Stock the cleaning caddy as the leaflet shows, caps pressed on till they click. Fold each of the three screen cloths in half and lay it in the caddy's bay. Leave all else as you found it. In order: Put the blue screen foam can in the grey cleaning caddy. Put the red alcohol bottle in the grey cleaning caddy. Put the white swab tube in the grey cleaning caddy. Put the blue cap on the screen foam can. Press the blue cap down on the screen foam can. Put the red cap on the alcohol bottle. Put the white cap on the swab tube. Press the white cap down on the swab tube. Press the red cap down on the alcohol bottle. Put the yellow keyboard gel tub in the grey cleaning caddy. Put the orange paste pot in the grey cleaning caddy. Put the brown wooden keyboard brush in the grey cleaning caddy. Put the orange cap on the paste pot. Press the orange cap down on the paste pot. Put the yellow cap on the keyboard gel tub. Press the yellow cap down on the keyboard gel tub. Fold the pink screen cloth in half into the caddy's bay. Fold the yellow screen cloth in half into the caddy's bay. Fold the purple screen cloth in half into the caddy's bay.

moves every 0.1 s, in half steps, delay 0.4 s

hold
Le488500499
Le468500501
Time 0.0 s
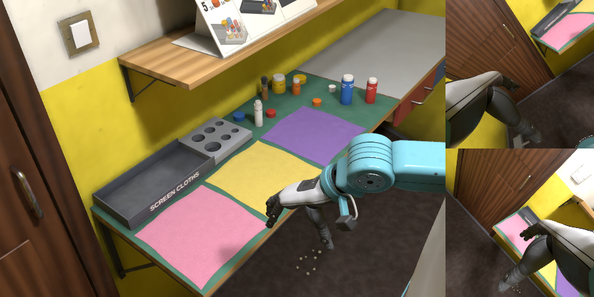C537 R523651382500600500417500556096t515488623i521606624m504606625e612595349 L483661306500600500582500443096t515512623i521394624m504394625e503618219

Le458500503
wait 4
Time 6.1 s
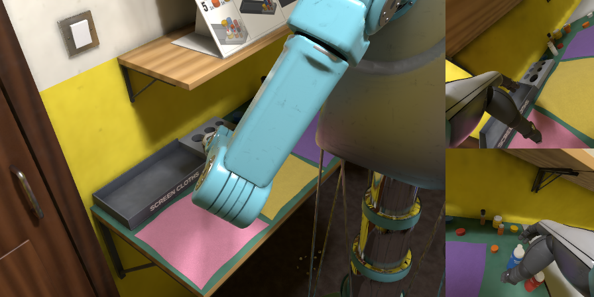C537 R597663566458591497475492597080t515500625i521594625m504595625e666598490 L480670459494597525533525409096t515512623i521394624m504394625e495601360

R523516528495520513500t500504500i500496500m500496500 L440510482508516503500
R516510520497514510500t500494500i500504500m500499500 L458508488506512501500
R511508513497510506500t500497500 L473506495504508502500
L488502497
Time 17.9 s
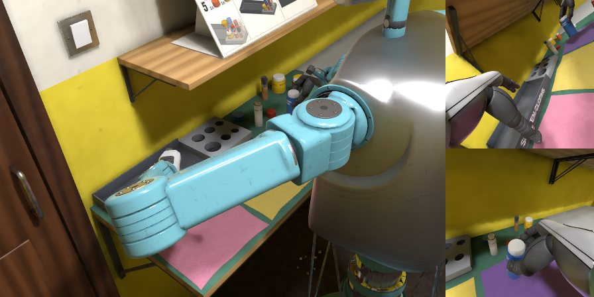C537 R540672536440580505504497600036t515520624i522571625m504571625e626674488 L455675453496593537509537408096t515512623i521394624m504394625e465604351

R414500453e420488521
R417500463e421490495
R421500472e426490484
R424500482e434486487
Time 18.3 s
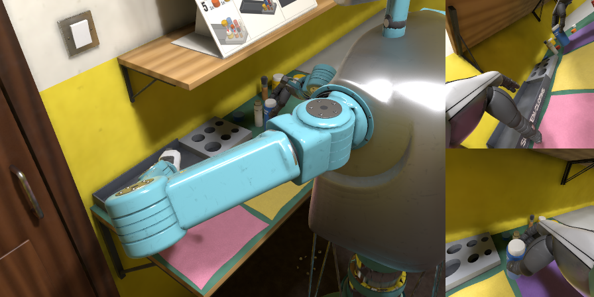C537 R521672524440580505504497600036t515520624i521572625m504571625e610674493 L455675453496593537509537408096t515512623i521394624m504394625e465604351

R429500492e439482491
R429500496e442478502
R431502497e444472520
R437502499e449470530
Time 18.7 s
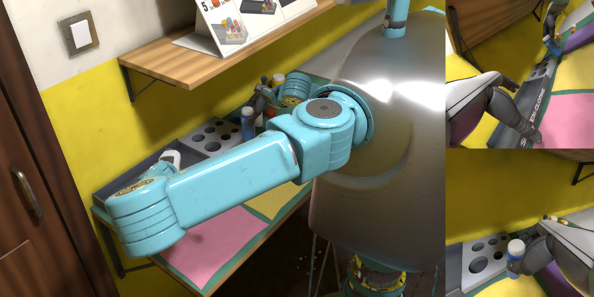C537 R503672517440580505504497600036t516520624i521572625m504571625e594672495 L455675453496593537509537408096t515512623i521394624m504394625e465604351

R448500500e457470529
R462498500e468476522
R476498499e479482514
R490500499
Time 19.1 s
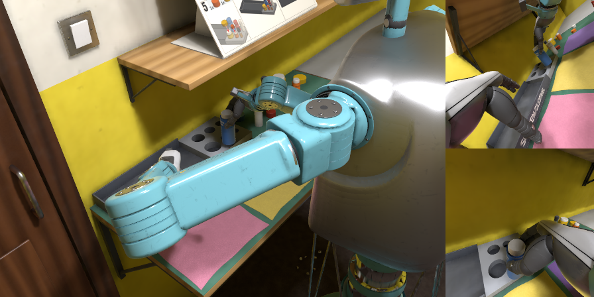C537 R488672515440580505504497600036t516520624i521572625m504571625e581667495 L455675453497593537509537408096t515512623i521394624m504394625e465604351

hold
hold
hold
R494500505
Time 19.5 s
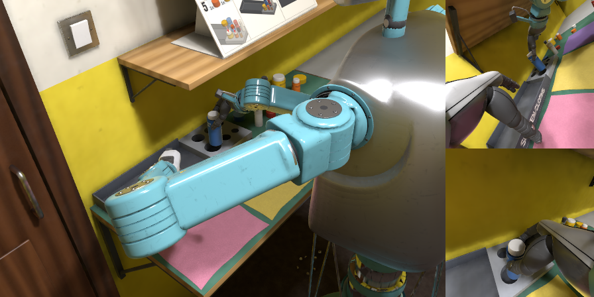C537 R479672515440580505504497600036t516520624i521572625m504571625e574662500 L455675453497593537509537408096t515512623i521394624m504394625e465604351

R489500509e490488515
R480500516e483480526
R475500525502500498500e480476522
R467500532e475476515
R462500534500500498500e472470519
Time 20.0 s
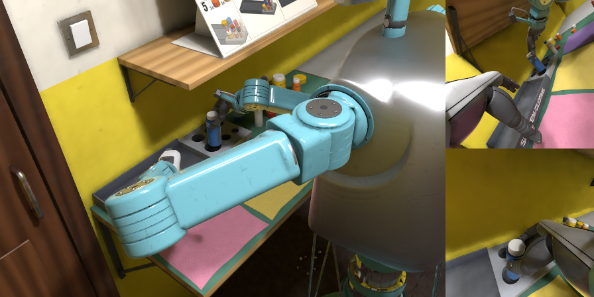C537 R478673516440580505504497600036t516520624i521572625m504571625e574662500 L455675453497593537509537408096t515512623i521394624m504394625e465604351

R460504535e471464525
R463502532e473462525
R473504525e480470520
R482506518e487480513
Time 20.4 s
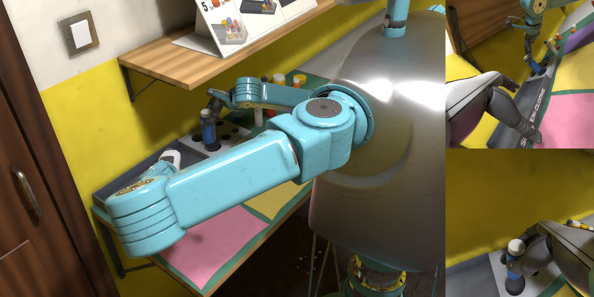C537 R473673521441580505504496600036t516520624i521572625m504571625e570657505 L455675453497593537509537408096t515512623i521394624m504394625e465604351

R491508509
R496504504
R498502500
hold
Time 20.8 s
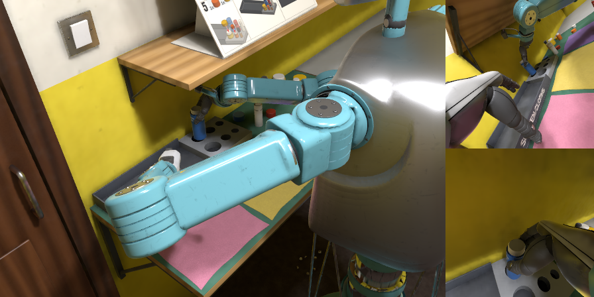C537 R466674527441581505504497600036t516520624i521572625m504571625e564650509 L455675453497593537509537408096t515512623i521394624m504394625e465604351

hold
hold
hold
hold
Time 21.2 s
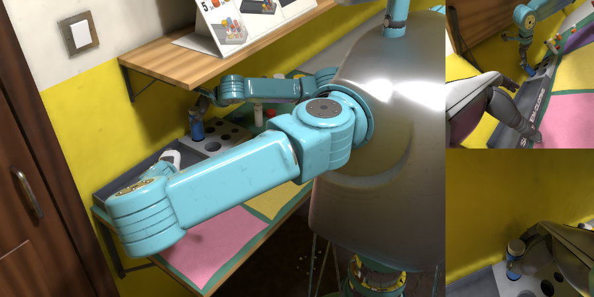C537 R464675529441581505504497600036t516520624i521572625m504571625e563649510 L455675453497593537509537408096t515512623i521394624m504394625e465604351

R500504498
R500506498
R500510500
R500512500
R502514500
R500516500t500513497
R500516500
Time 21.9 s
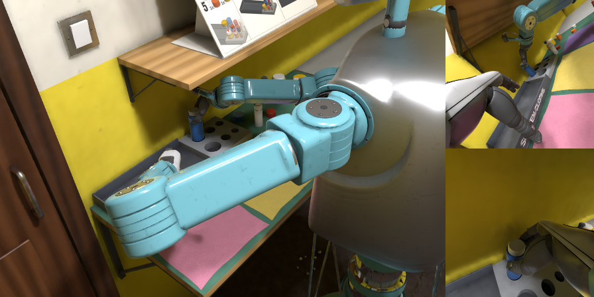C537 R464676528441581505504497600036t516520624i521572625m504571625e563649510 L455675453497593537509537408096t515512623i521394624m504394625e465604351

R500516498
R500516500
R500512500
R500508500
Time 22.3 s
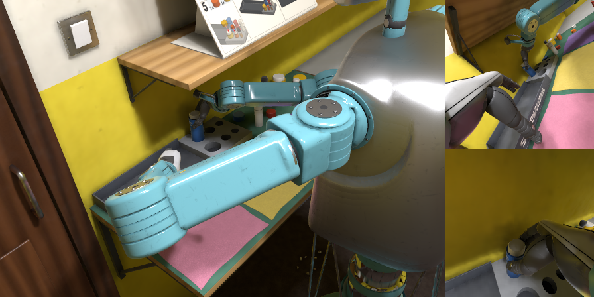C537 R464679528441581505504497600036t515520624i521572625m504571625e564650509 L455675453497593537509537408096t515512623i521394624m504394625e465604351

R502506500
hold
hold
hold
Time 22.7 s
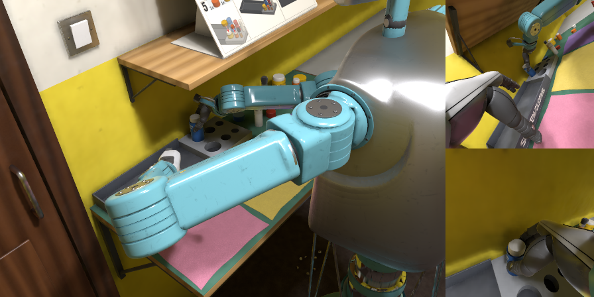C537 R464682528441581505504497600036t515520624i521571625m504571625e564651508 L455675453497593537509537408096t515512623i521394624m504394625e465604351

R500504500t500507499i500495499m500498499
R500502500t500501500i500500501m500500501
Rt500499500i500501500m500501500
Rt500498500i500502500m500502500
Rt500498500i500502500m500502500
Rt500497500i500503500m500503500
Rt500492500i500508500m500509500
Rt500494500
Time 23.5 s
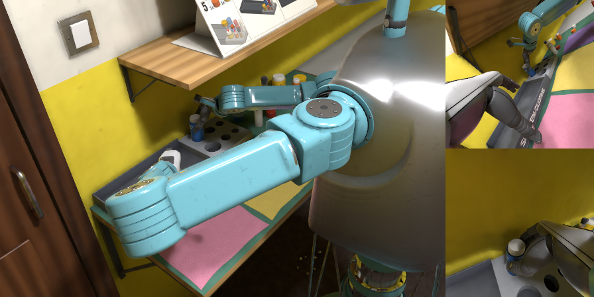C537 R464682528441580505504497600039t515519624i521573626m504572626e564651508 L456675453497593537509537408096t515512623i521394624m504394625e465604351

hold
hold
Ri500501500
R502496500
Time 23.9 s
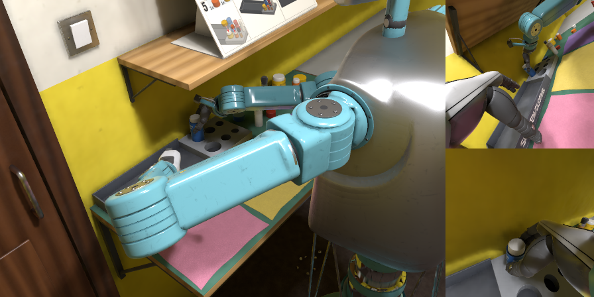C537 R464682528441581505504497600046t515515624i521576626m504576625e564651508 L455675453497593537509537408096t515512623i521394624m504394625e465604351

R506492499
R512484501
R518476500
R524468499
R530462497e519502522
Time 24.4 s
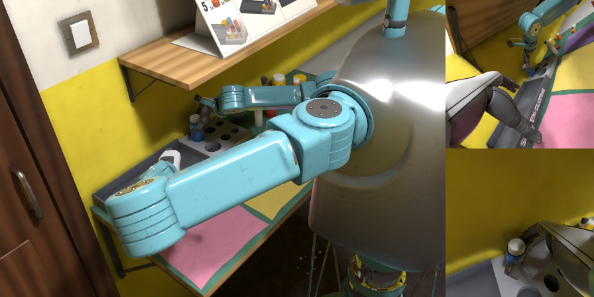C537 R464682528441581505504497600056t515511624i521582626m504582625e564651508 L455675453497593537509537408096t515512623i521394624m504394625e465604351

R540462496
R551468492
R565478489500500498500
R579486485
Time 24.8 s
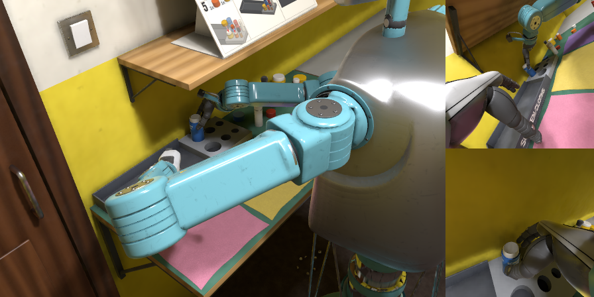C537 R468677528441581505504497600056t515511624i521582626m504582625e567652510 L455675453497593537509537408096t515512623i521394624m504394625e465604351

R589492484e565526521
R595494484e571524520
R597498489e575520520
R598498497e583516521
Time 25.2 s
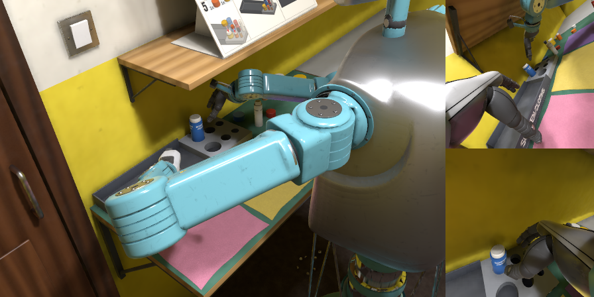C537 R478670526441581505504497600056t515511624i521582626m504582625e574654515 L455675453497593537509537408096t515512623i521394624m504394625e465604351

R598500509500498500500e589508524
R597502524500496500500e600500529
R596502534e608488532
R595502540498496500500e614476532
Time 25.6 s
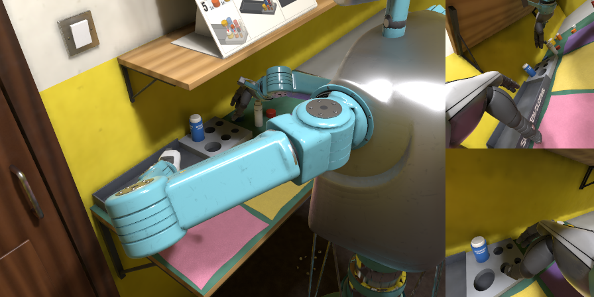C537 R498669523441581505504497600056t515511624i521582626m504582625e588660519 L455675453497593537509537408096t515512623i521394624m504394625e465604351

R595502542500496500500e622462531
R597504542500496500500e628446530
R597502544500496500500
R576502534
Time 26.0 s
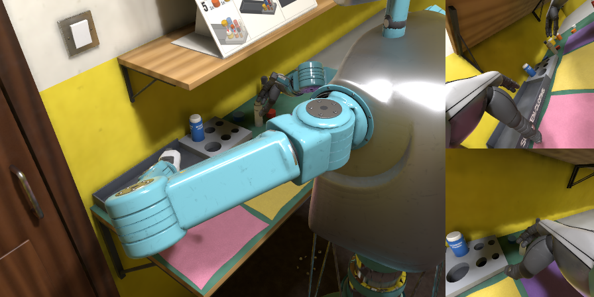C537 R518669527441581504502497600056t515511624i521582626m504582625e609660524 L455675453497593537509537408096t515512623i521394624m504394625e465604351

R538500518500498500500
hold
hold
hold
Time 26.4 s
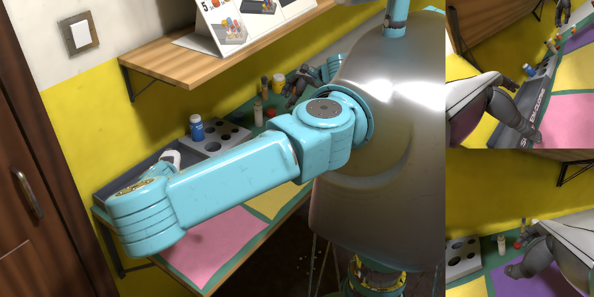C537 R539669536440580502499497600056t515511624i521582626m504582625e636648530 L455675453497593537509537408096t515512623i521394624m504394625e465604351

hold
R509502507
R518502516500498500500
R533500529
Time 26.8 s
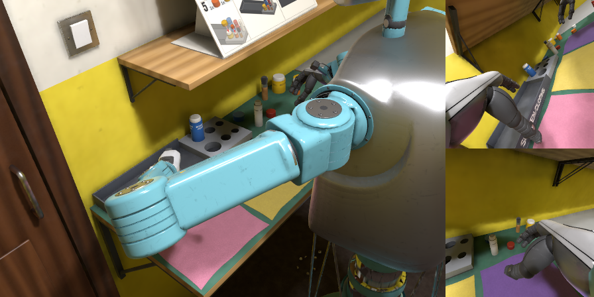C537 R543669538440580501498497600056t515511624i521582626m504582625e642643531 L455675453497593537509537408096t515512623i521394624m504394625e465604351

R547500539500496500500
R558500550500494500500
R567500557502494500500
R569500561502494500500
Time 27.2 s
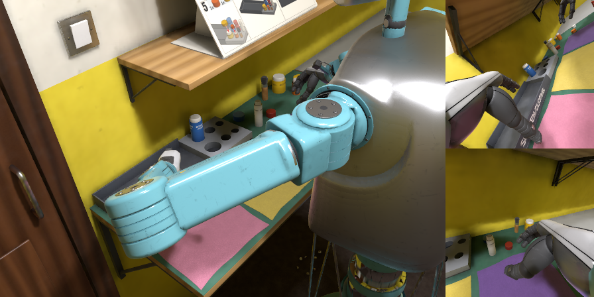C537 R546670540440580501497497600056t515511624i521582626m504582625e645640532 L455675453497593537509537408096t515512623i521394624m504394625e465604351

R567502559500494500500e492318517
R571502557500494500500e490362497
R576498554500496500500e508408477
R583500543e526442465
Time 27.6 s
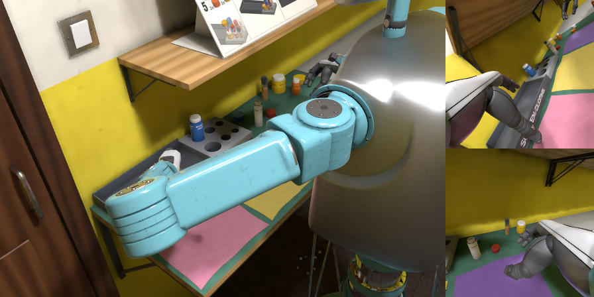C537 R559670551440580499493496600056t515511624i521582626m504582625e657615536 L456675453497593537509537408096t515512623i521394624m504394625e465604351

R583502537e536468460
R580502530e549488452
R577502524500500498500e556504446
R579502520e558514439
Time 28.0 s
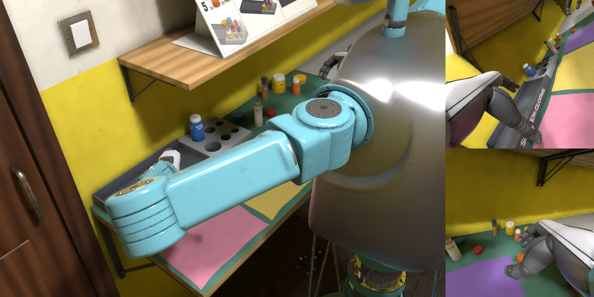C537 R574670562440580497489496599056t515511624i521582626m504582625e656585536 L455675453497593537509537408096t515512623i521394624m504394625e465604351

R585504521e557522433
R587504523500500500500e558532427
R587506523e552542428
R583510523
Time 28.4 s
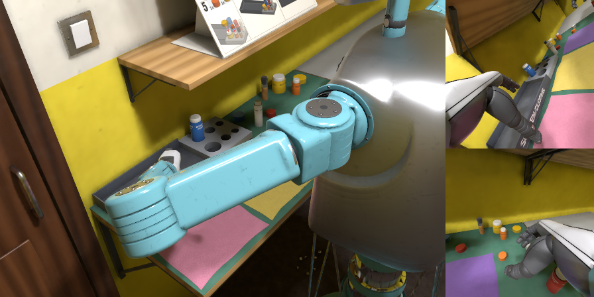C537 R591670568440580496489496599056t515511624i521582626m504582625e666581526 L455675453497593537509537408096t515512623i521394624m504394625e465604351

R575518522
R562520519
R552522516e512534477
R540518512
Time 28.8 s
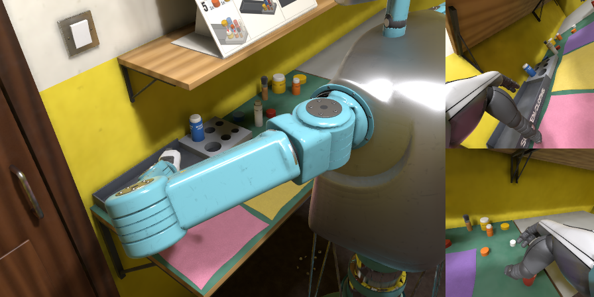C537 R609671572440580496489496599056t515511624i521582626m504582625e678588511 L456675453497593537509537408096t515512623i521394624m504394625e465604351

R525512509
R513508505
hold
hold
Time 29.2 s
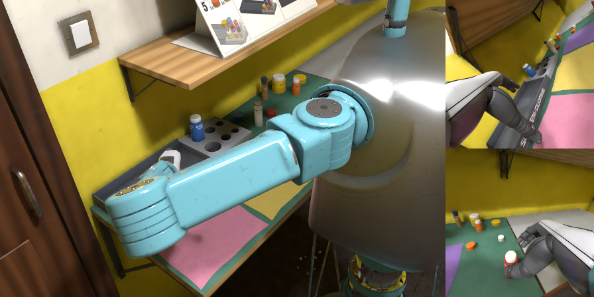C537 R621675576440580496489496599056t515511624i521582626m504582625e683598503 L456675453497593537509537408096t515512623i521394624m504394625e465604351

hold
R498502500
R496506500t500501500i500499500
R492512501m500499500
R488516501t500502500i500498500m500498500
R486520500t500505500i500498500
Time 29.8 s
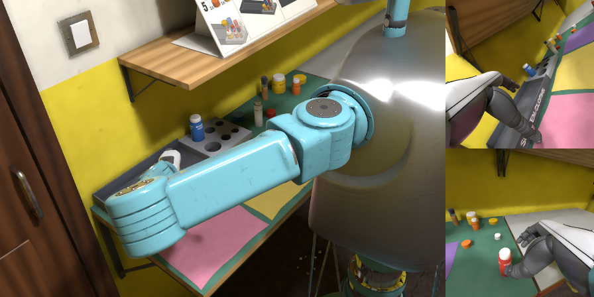C537 R624677577440580496489496599056t515511624i521582626m504582625e683600502 L455675453497593537509537408096t515512623i521394624m504394625e465604351

R484522500t500502500i500498500m500498500
R484524500t500503500i500498500
R484526500t500507499i500495499m500497499
R486522500t500501500i500499500m500499500
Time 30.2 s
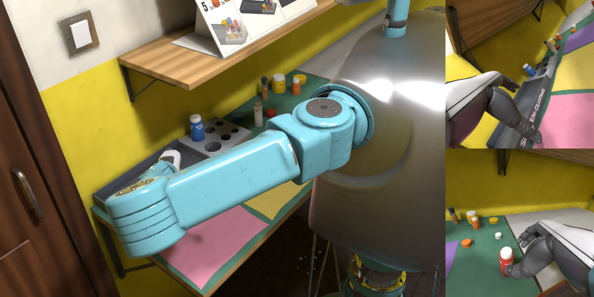C537 R622679577440580496489496599054t515512624i521581626m504581625e682601503 L455675453497593537509537408096t515512623i521394624m504394625e465604351

R488518499t500505500i500496500m500498500
R492514501t500497500i500501500
R494510501t500498500m500499500
Ri500502500
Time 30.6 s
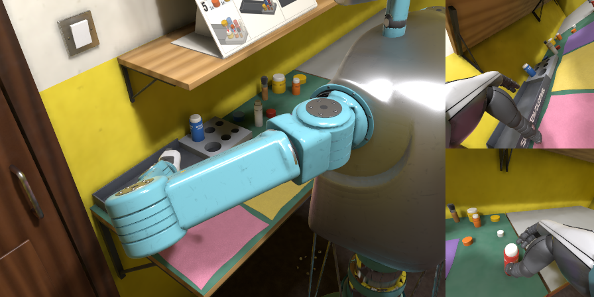C537 R619684577440580496489496599048t515516624i521578625m504579625e681605505 L455675453497593537509537408096t515512623i521394624m504394625e465604351

hold
hold
R496500498
R494500497
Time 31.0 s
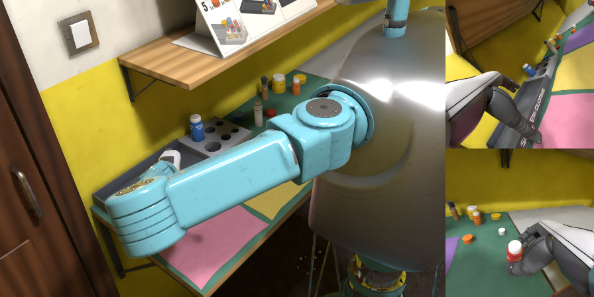C537 R617687577440580496489496599045t515517624i521577625m504578625e681608507 L455675453497593537509537408096t515512623i521394624m504394625e465604351

hold
hold
hold
Rt500505500i500495500m500495500
hold
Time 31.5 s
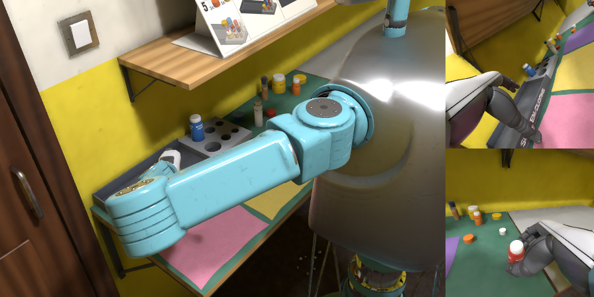C537 R616687576440580496489496599047t515516624i521578625m504578625e681608507 L455675453497593537509537408096t515512623i521394624m504394625e465604351

Ri500495500
Rt500504500i500495500m500495500
Rt500503500i500495500m500495500
Rt500503500i500495500
Rt500503500i500495500m500495500
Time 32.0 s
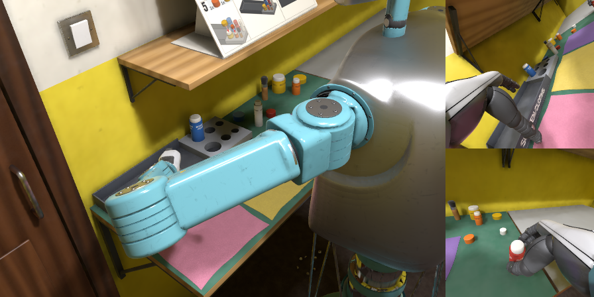C537 R616687576440580496489496599039t515520624i521574625m504573625e681607507 L455675453497593537509537408096t515512623i521394624m504394625e465604351

Rt500499500i500499500m499500500
Rt500505499i500497499m500499499
Rt500510498i500495498m500498499
Rt501514497i500493498m500496499
Rm500496499
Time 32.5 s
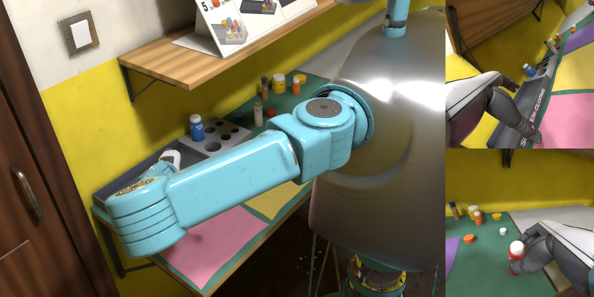C537 R616687576440580496489496599031t515522624i521568626m504568625e681607507 L455675453497593537509537408096t515512623i521394624m504394625e465604351

Ri499492499m500495499
hold
Ri499492498
hold
hold
